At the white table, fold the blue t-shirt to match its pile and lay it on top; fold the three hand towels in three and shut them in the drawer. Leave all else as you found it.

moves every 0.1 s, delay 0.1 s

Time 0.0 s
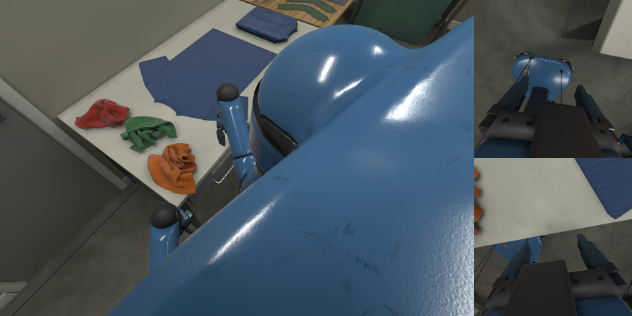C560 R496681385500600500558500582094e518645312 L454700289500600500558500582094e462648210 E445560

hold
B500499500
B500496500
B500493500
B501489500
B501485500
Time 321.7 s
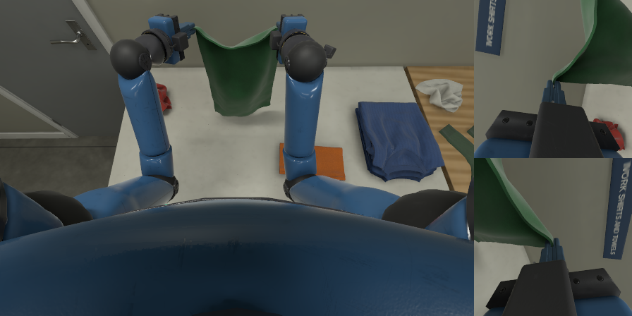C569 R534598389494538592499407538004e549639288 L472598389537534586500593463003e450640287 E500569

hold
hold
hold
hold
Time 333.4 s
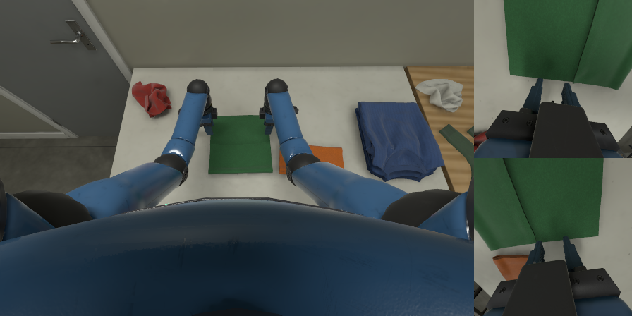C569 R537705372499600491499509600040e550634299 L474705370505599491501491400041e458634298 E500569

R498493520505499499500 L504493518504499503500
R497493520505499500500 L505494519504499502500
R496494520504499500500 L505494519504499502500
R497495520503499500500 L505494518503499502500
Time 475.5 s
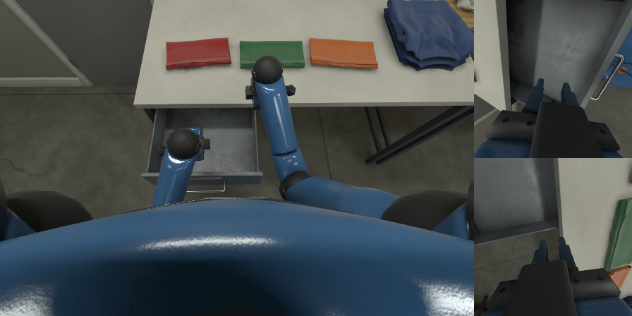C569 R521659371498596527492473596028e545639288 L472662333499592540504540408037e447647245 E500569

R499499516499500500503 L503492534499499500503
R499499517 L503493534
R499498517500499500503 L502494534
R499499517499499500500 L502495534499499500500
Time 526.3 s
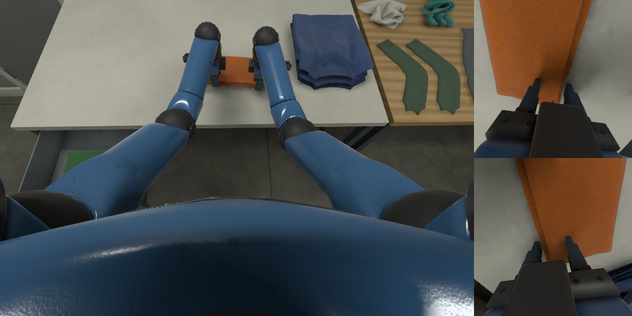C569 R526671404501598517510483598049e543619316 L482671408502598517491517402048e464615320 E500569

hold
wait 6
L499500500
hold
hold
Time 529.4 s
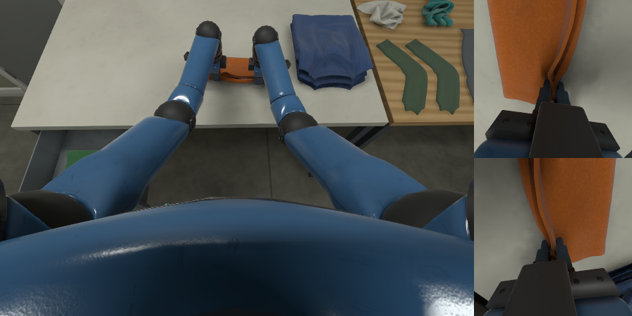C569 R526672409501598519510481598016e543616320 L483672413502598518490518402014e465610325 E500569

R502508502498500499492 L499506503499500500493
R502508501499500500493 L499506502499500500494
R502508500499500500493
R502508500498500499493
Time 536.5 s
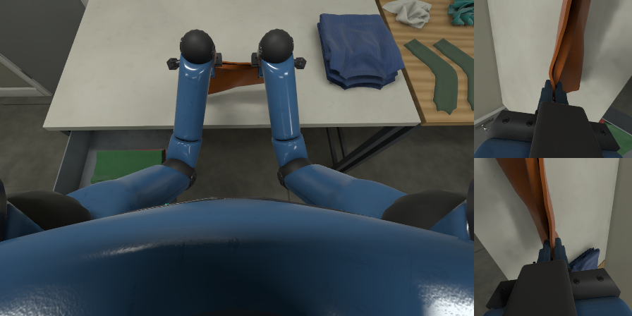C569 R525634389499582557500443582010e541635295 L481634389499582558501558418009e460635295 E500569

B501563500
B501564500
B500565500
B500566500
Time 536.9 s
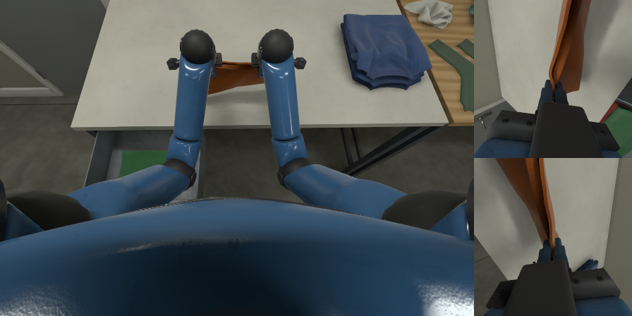C569 R525634389499582557500443582010e541635295 L481634389499582558501558418009e459635295 E500569

B500565500
B500564500
B500563500
B500562499
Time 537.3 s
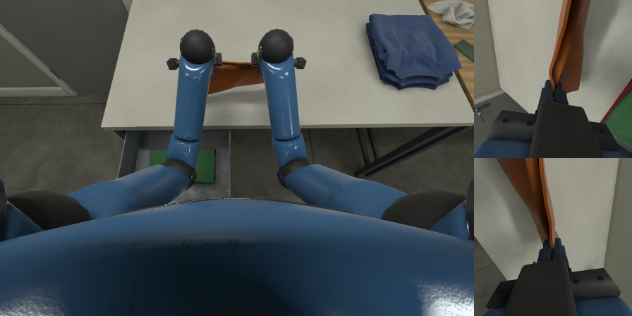C569 R525634389499582557500443582010e541635296 L481634389499581558501558419009e460635295 E500569

B500559500
B500556500
B500552500
B500547500
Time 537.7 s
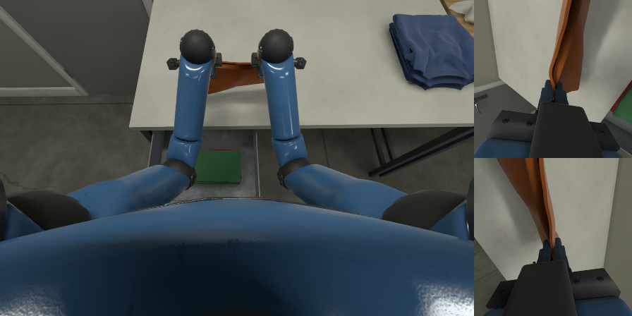C569 R525634389499582557500443582010e542635295 L481634389500582558501558418009e461635295 E500569

B500542500
B500537500
B500532500
B500526500
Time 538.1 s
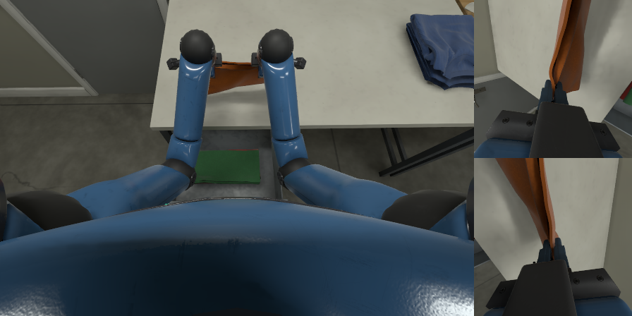C569 R525634389499582557500443582010e543635295 L481634389500582558501558418009e462635295 E500569

B500520500
B500513500
B500506500
hold
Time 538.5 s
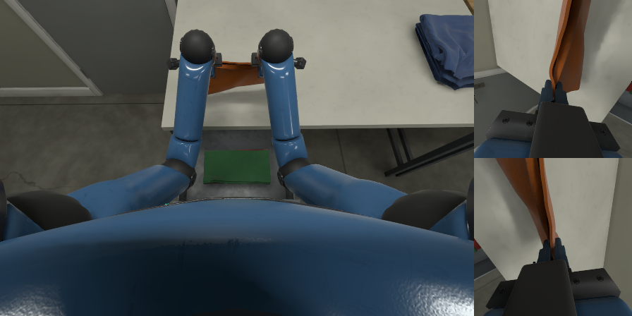C569 R526634389499582557500443582010e545635295 L481634389500582558501558418009e464635295 E500569

hold
hold
hold
hold
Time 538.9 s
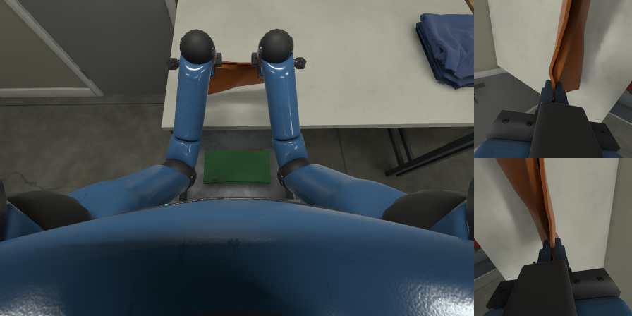C569 R525634389499582557500443582010e544635295 L481634389499582558501558418009e463635295 E500569

hold
hold
hold
R500503496 L501503496
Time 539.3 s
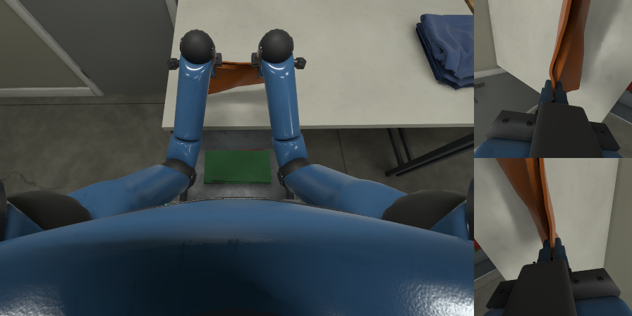C569 R525634389499582557500443582010e544635295 L481634389499582558501558418009e463635295 E500569

R499506491501500500500 L500507491501500500500
R499509486502499500500 L500510486502500500500
R499510483503499499500 L501511482502500500500
R499511481 L502512480
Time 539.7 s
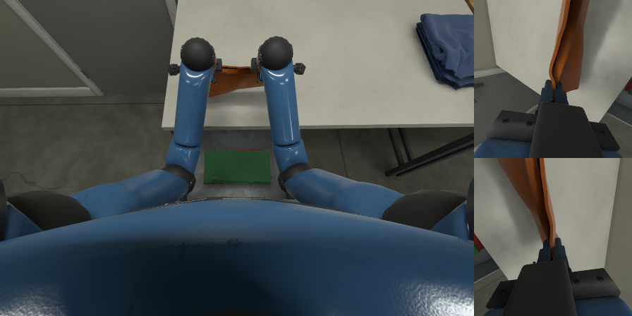C569 R525638385499581559499441581010e546639288 L481637384499581559501559419009e462639288 E500569

R499511480 L501511480501500500500
R500511479501500500500 L500511479
R500510478 L500510478
R500509478 L500509478
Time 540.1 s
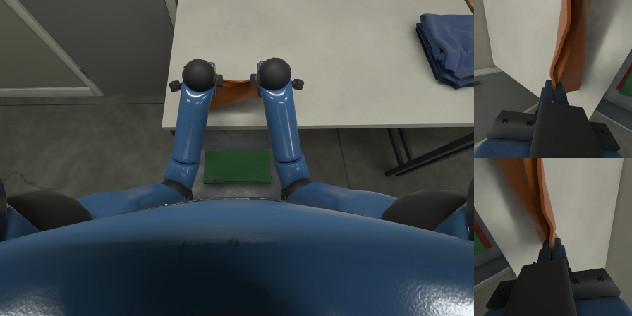C569 R525643376499580560499440580010e548643279 L481643375500580560501560420009e459643278 E500569

R500507477 L500507478
R500505477 L500505477
R500504477499500500500 L500504476
R500503476498500500500 L500503476498499500500
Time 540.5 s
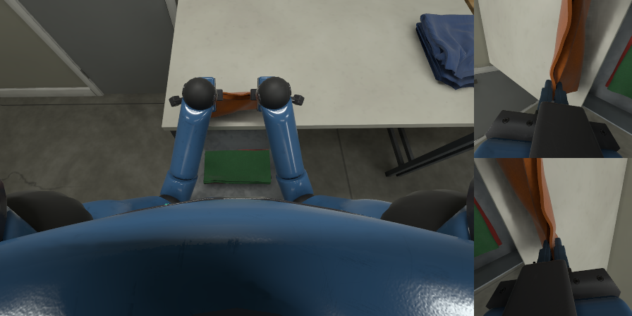C569 R525645366499580560499440580010e550645270 L482645365500580560501560420009e457645269 E500569

R500502475498499500500 L500502476497499500500
R500504475497499500500 L500503475497500500500
R500505476497500500500 L500506475496500500500
R500508475496500500500 L501508475495500500500
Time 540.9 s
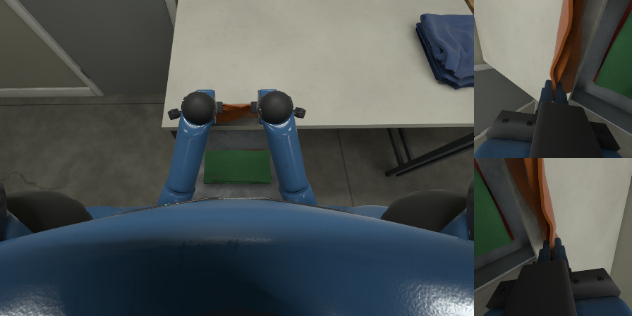C569 R525647355499582557499443582010e553646263 L482647354499582557502557418009e455646262 E500569

R500511475494500499500 L500511475495500500500
R501514481494500499500 L500513481494500500500
R500515489494500500500 L500515489494500500500
R500519494494500500500 L500519494495500500500
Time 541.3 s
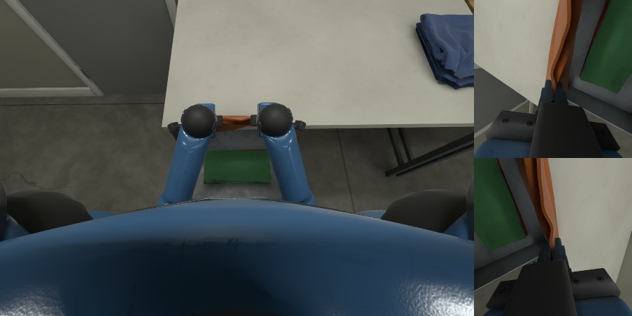C569 R525652346499586551499449586010e555647258 L482652346499587550501550413009e453647257 E500569

R500521496495500500500 L500522496495500500500
R500522497496500500500 L500522497495500500500
R500520498496500500500 L500520497497500500500
R500516498 L500516498498500500500
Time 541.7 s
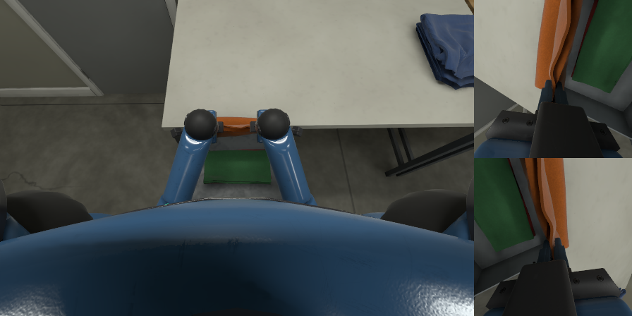C569 R525661344500590544499456590010e556647255 L482661344499590544501544410009e451647254 E500569

R500512499498500500500 L500511499498500500500
R500506499 L500505500
L500502500
hold
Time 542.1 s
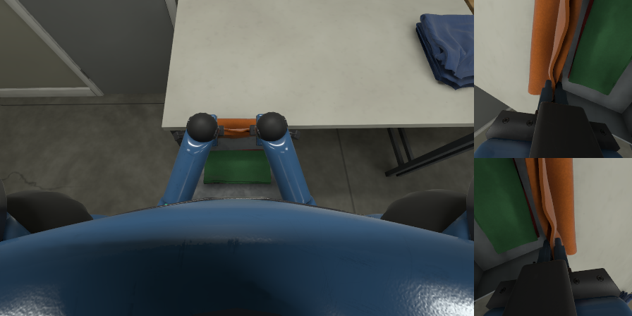C569 R525666344499591542499458591010e557647254 L482666343499591542501542409009e451647254 E500569

hold
hold
hold
hold
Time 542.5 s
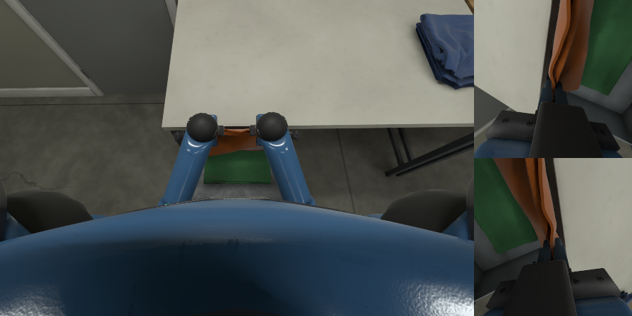C569 R525666344499591542499458591010e557647254 L482666343499591542501542409009e451647254 E500569

hold
hold
hold
hold
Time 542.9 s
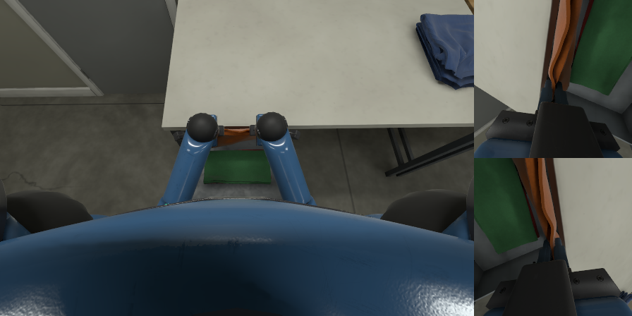C569 R525666344499591542499458591010e557647254 L482666343499591542501542409009e451647254 E500569

hold
hold
hold
hold
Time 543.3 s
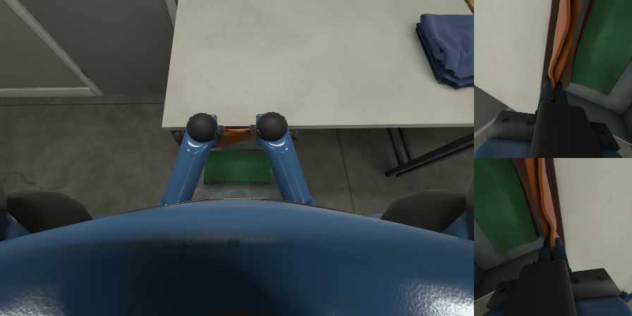C569 R525666344499591542499458591010e557647254 L482666343499591542501542409009e451647254 E500569

hold
hold
hold
hold
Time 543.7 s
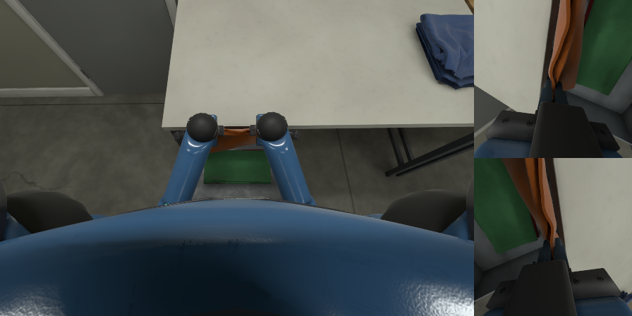C569 R525666344499591542499458591010e557647254 L482666343499591542501542409009e451647254 E500569

hold
hold
hold
hold
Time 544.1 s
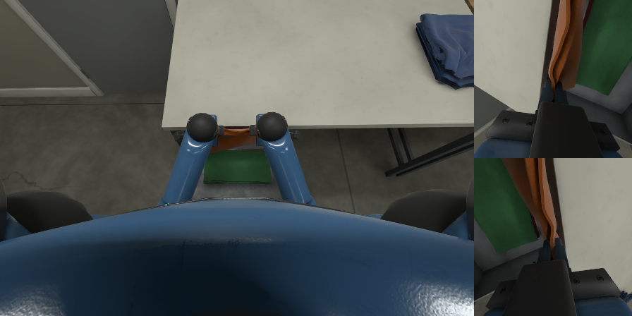C569 R525666344499591542499458591010e557647254 L482666343499591542501542409009e451647254 E500569

hold
hold
hold
hold
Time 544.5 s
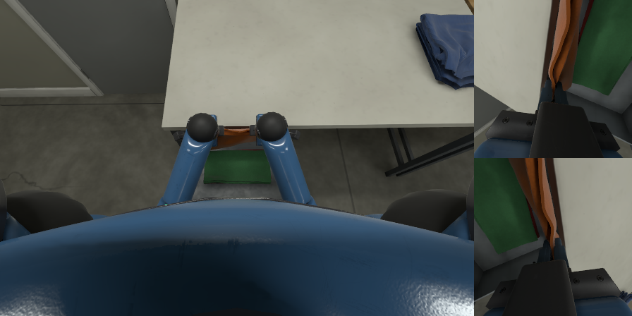C569 R525666344499591542499458591010e557647254 L482666343499591542501542409009e451647254 E500569

hold
hold
hold
hold
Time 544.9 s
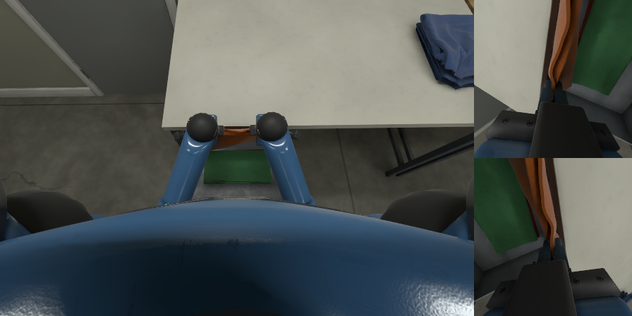C569 R525666344499591542499458591010e557647254 L482666343499591542501542409009e451647254 E500569

hold
hold
hold
hold
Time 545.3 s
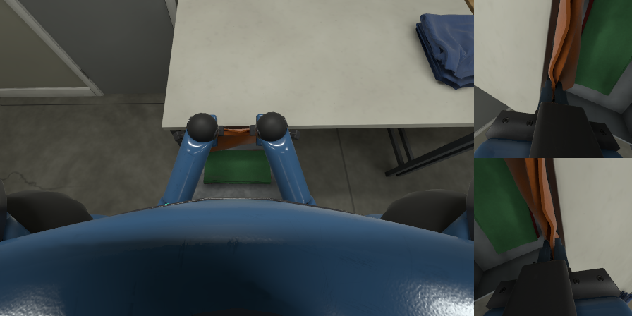C569 R525666344499591542499458591010e557647254 L482666343499591542501542409009e451647254 E500569

hold
hold
hold
hold
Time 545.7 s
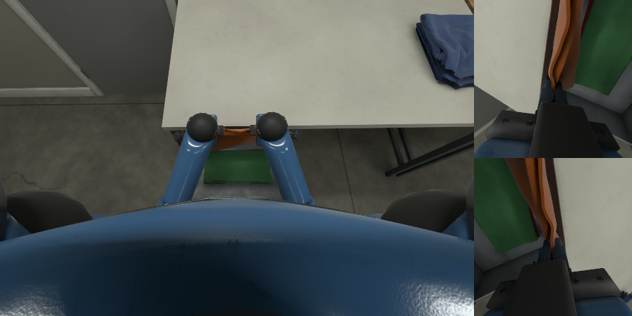C569 R525666344499591542499458591010e557647254 L482666343499591542501542409009e451647254 E500569

hold
hold
R500501500 L500500500
R500505501 L500504501
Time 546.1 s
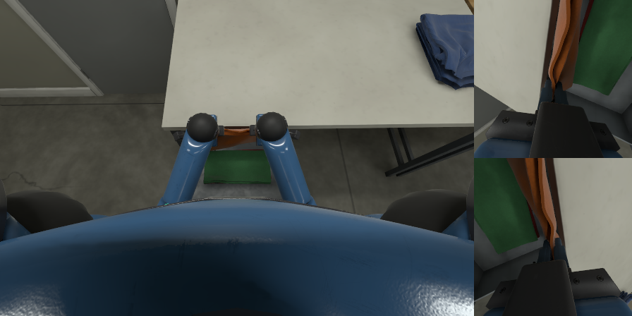C569 R525666344499591542499458591010e557647254 L482666343499591542501542409009e451647254 E500569

R500509501 L499509501
R500512499500499500500 L499512498
R500513494 L499514494
R500513487 L500513488
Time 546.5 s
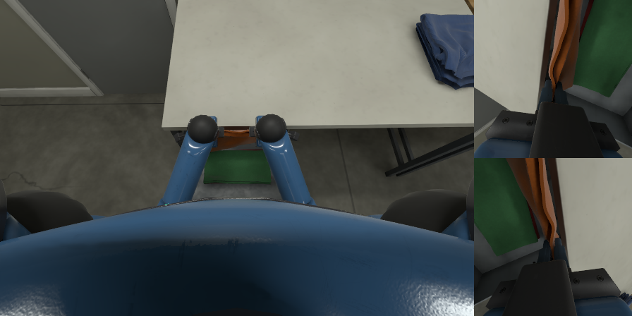C569 R525670344499591542498458591010e558647252 L482670343499591542501542409009e449647251 E500569

R500512482 L500511482
R500512481 L500512481
R500513483499500500500 L500513484
R500514486 L500514485
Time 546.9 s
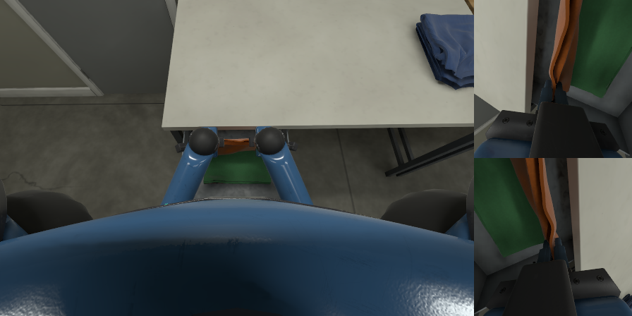C569 R525676337499590543498457590010e562647244 L482676336499591542501542409009e445647244 E500569

R500515486 L500515486
R500515486 L500515486
R500514486 L500515486
R500514486 L500514486
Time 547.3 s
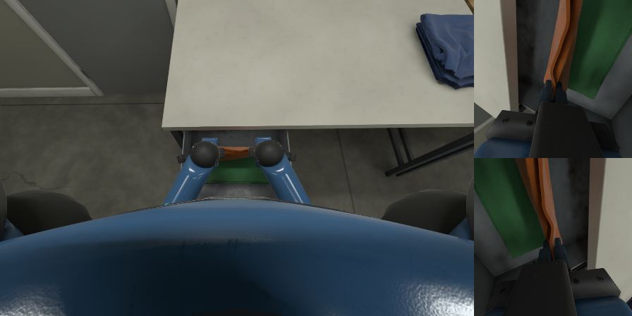C569 R525682330499591542498458591010e566646238 L482682330499591542501542409009e441645237 E500569

R500515486 L500515486
R500516486 L500515486
R501516486 L500515487
R500515487 L500515486
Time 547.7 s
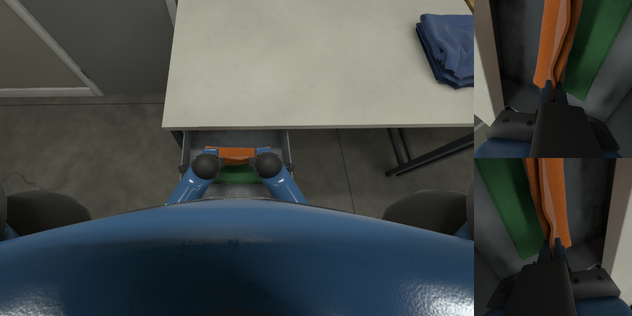C569 R525689324499591542498458591010e571644234 L482689324499591542501542409009e437644233 E500569

R500514486 L500515486
R500513487 L500513487
R500511488 L500510489
R500507491 L500507491
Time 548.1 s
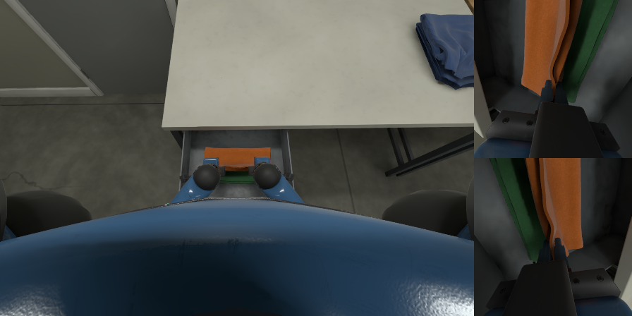C569 R525695319499591542498458591010e575643231 L482695318499591542501542409009e432643230 E500569

R500505494 L500505494
R500503497 L500503497
hold
hold
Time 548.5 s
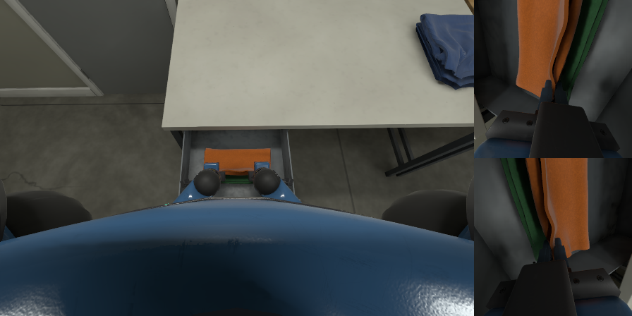C569 R525697316499591542498458591010e576642230 L482697316499591542501542409009e431642229 E500569

hold
R500500498498500500514 L500500498498500500504
R500500496496500500524 L500500496496501499525
R500500495493500500500 L500500495493500499500
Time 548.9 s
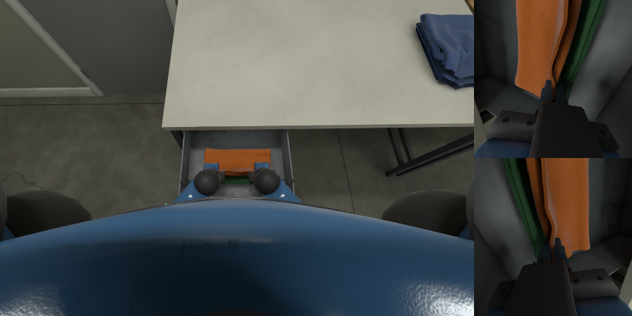C569 R525697316499592540498460592010e576642230 L482697315500592540501540408009e432642229 E500569

R500500494491500500536 L500501494491500500538
R501500493490500500500 L500500494490500500500
R500500493490500500530 L500500493490500500521
R500500494491500500500 L500500493491500500500
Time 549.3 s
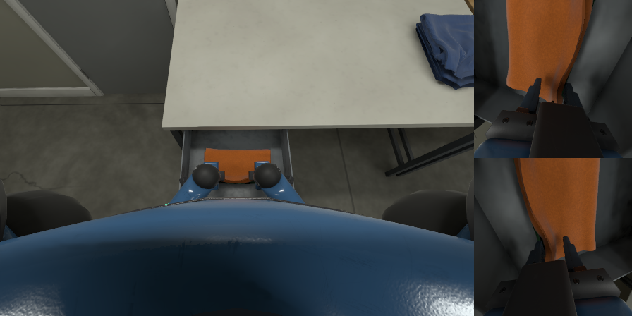C569 R525697313499596527499473596054e572644232 L482697312500596526501526404056e435643231 E500569

R500500494493500499506 L500500494493500500504
R500500496495500499500 L500500496495500500500
R500500497496500500500 L500500497496500500500
hold
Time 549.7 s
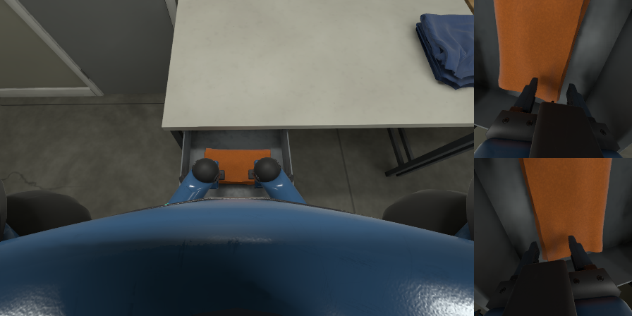C569 R525697311500598518498482598060e570644234 L482698310500598518501518402060e437644233 E500569

R500500499499500500500 L500500500499500500500
hold
R500500500
R500499501 L500499500
R500494502503500500500 L500494501503500500500
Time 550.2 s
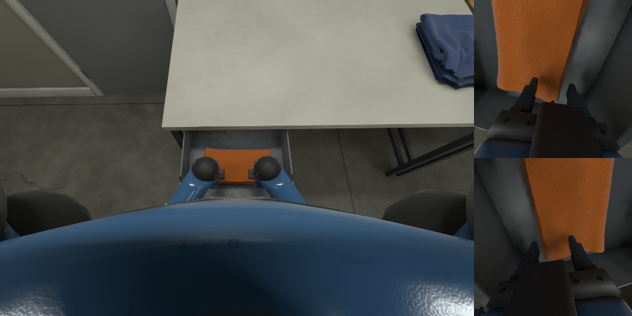C569 R525697311500598517498483598060e570644235 L482698310500599517501517401060e438644233 E500569

R500487503505500500496 L500486502506500501497
R500478502506500500500 L500477502506500501500
R501472502506500500493 L500471502505500500500
R502469501504500500500 L498469501504500500500
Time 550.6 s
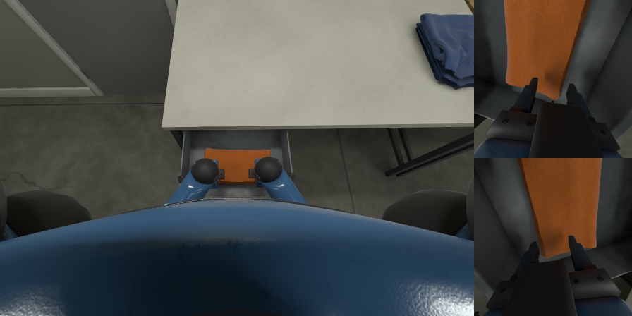C569 R525690312499597525498475597060e572644233 L482690311500597524501524403060e436644232 E500569

R503469500503500500500 L497469500503500500493
R503472500503500500500 L496473500503500500500
R506476501502501500503 L495478500504500500497
R512479506502501500500 L491482499506500501500
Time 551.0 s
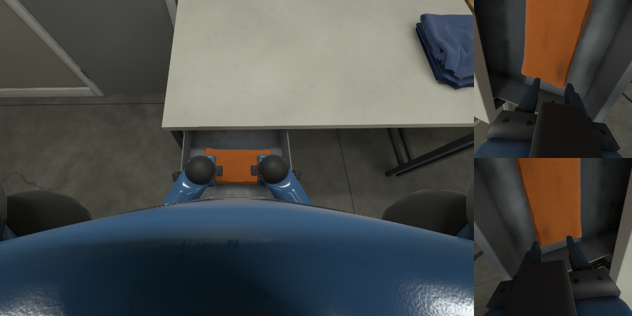C569 R527677312499596530498470596053e572644233 L480677311500595530501530405048e435643231 E500569

R517482510503500499506 L488485498507500501500
R520486511503500499500 L485489497508500500500
R520489511502501500500 L485492498508500500496
R517492510 L488494498507501500500
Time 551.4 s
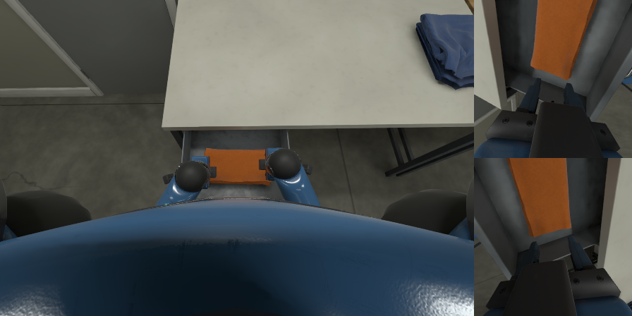C569 R534670316500594533499467594059e568644231 L475671310499592540501540408044e429640224 E500569

R513495508501501500500 L492497499505501500500
L495499500
R502500501501500499500
hold
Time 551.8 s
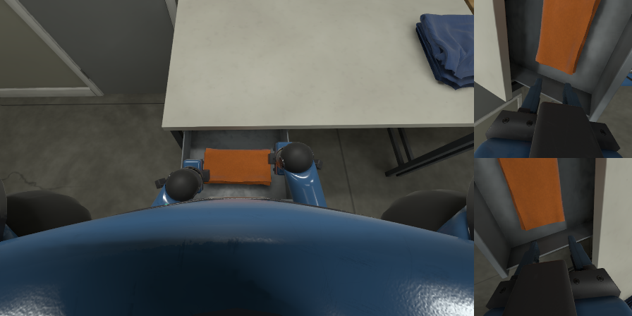C569 R539668319500594534500466594059e567644231 L471670310500589545500545411044e427638220 E500569

R500500500500500500500
hold
hold
B496497500
B489491500
